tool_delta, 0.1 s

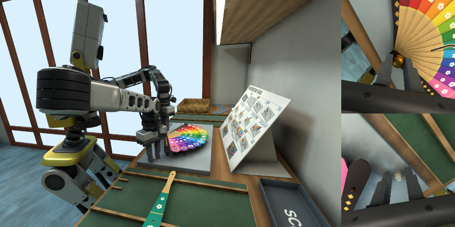R -79 330 546, 0 100 0, -71 0 -70, 25. L -40 290 755, 0 100 0, 64 0 -77, 20. Base. Camera 1186, -1 27 96, 100 4 0

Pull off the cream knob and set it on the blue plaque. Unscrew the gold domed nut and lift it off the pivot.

R500499496 L501500500500500493480 B500500500
